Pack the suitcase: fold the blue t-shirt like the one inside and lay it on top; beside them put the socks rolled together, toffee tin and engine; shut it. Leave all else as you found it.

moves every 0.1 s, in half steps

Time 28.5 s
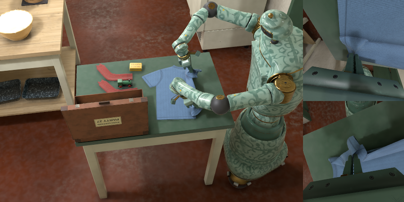C550 R550864616538593500500500400004e575788666 L556872553557582500500500600003e572806502

hold
hold
hold
R512502500 L507500501
R522504499 L513502499
R528504501 L518504499
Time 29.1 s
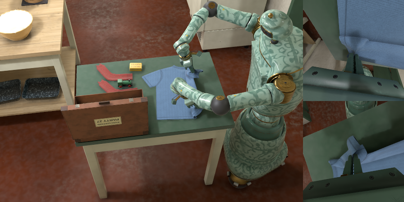C550 R554865616538593500500500400004e576788667 L558872553557582500500500600003e572806501

R528504501 L521504500
R528506501 L521504500
R528508501 L518504499
R522506502 L515504499499500498500
R514506501 L513504499
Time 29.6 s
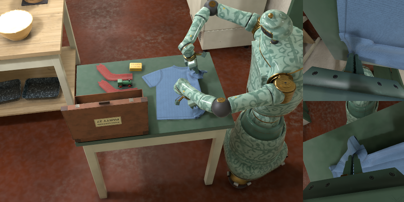C550 R560867616538593500500500400004e577788671 L562874553558582500500500600003e573806498

R504506500 L510504501
R496504500
R480502502 L497502499
R467500502 L490502499501500497500
R460502502501500502500 L484500500500500496500
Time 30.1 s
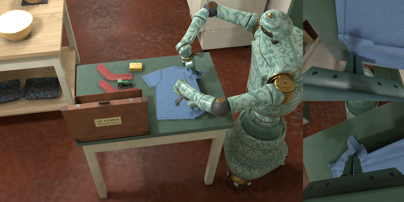C550 R555868616538593500500500400004e576789669 L561875553559581500500500600003e573807499

R460502502 L478500498500500496500
R464504501501502502500 L477500499
R469506501500504500500 L478502498
R471510502500504500500 L481504499
R475512500500504500500 L484504500
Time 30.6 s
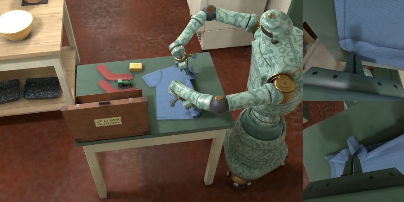C550 R546870617538592499498500400004e574792663 L556875553560580500500500600003e572808504

R479514500501504502500 L486504499
R480514502501504502500 L487504498
R483516502500504500500 L488504500
R485514501500504500500 L490504499e499512507
R487512501 L492502498e500516504
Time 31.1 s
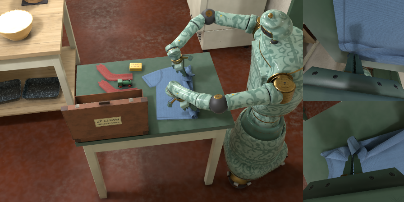C550 R541874617538593498494500400004e573796660 L552877552560580500500500600003e571810507

R491510500 L493502499e501514506
hold
hold
hold
R500498500500502500500
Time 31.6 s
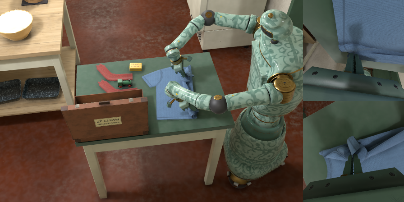C550 R540875617538593498494500400004e572797658 L551877552560580500500500600003e572812508

hold
R507492501501500502500 L504496500499500503500
R514482501500498504500 L512490500500500504500
R522472499500498504500 L516486500499500507500
R527470499500498504500 L518486499499500510500
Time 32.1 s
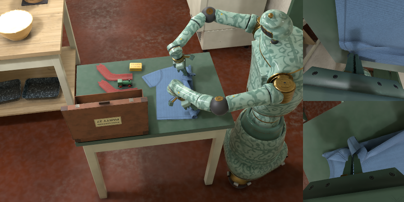C550 R543871617535594498494500400004e573794662 L553875553556583500500500600003e572810504

R529468498501496506500 L519486501500500512500
R533468498499496507500 L521486500501500513500
R538470499499496507500 L523486501501500513500
R541474500500496509500 L524488503501500513500
R545480498500496509500 L523494501500500516500
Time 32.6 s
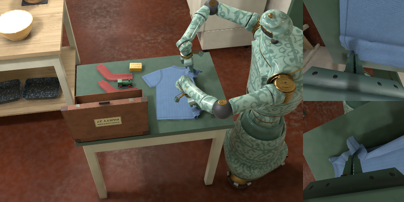C550 R553864617528596499498500400004e577787670 L559872553545589500500500600003e574807495

R549486498500496509500 L525498500501500518500
R552496499500498509500 L525500500501500518500
R554506498501500511500 L523502501501500518500
R556516499501500513500 L523506501499500519500
R559522500501500513500 L523510501499500519500
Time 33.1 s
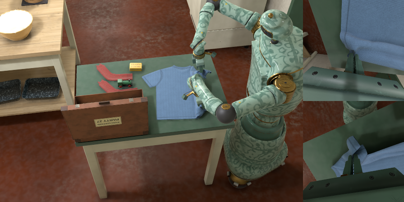C550 R567865616517599500499500400004e582784678 L565873553528596499500501600003e577805488

R556526499500500512500e508500514 L523512501501500518500
R552526499500500512500e505500509 L522512499501500518500
R545528498500500512500e501510506 L520512498500500516500
R540530498500500512500 L521512500500500516500
R534532500500500509500 L519516501500500516500
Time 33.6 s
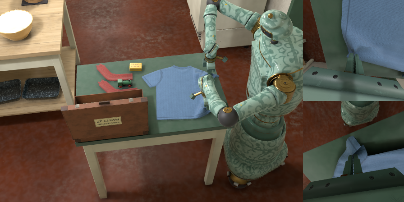C550 R579873616506600500499500400004e582786680 L571877553513599500500500600003e579806484

R528532501499500507500 L516518500499500514500
R522532499499500507500 L513518499500500512500
R518532499501500506500 L512518500501500511500
R515530499500498504500 L511516499501500511500
R512524498500500504500 L509514500500500509500
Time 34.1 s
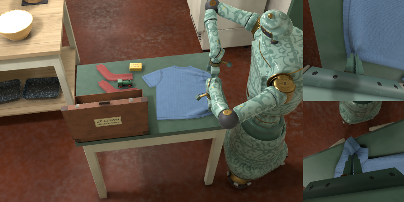C550 R584882615501600500500500400004e581791679 L574882553502600500500500600003e579809483

R509514500 L507508501
hold
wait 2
R500500500
hold
R501502502 L500502500
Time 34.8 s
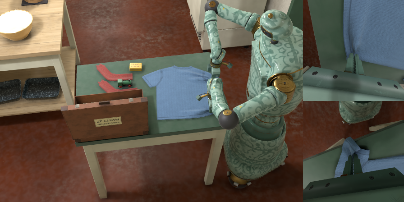C550 R585883615500600500499500400004e580793678 L574882553501600500500500600003e579810483

hold
R500502500
R502502499500500500507 L500500500500500500510
L501500497501500502508
R501500502500500500508 L502500495501500502510
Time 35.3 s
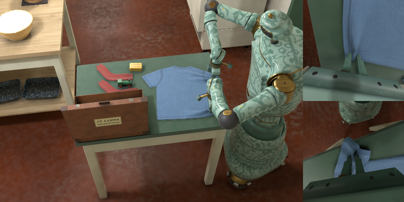C550 R585884615500600500499500400011e580793678 L574883553500600500500500600011e580810483

R500500504 L501500493
R500502504500500500507 L501502493500500500514
L501502493
R502500504500500500507 L502502492500500500507
L502502492
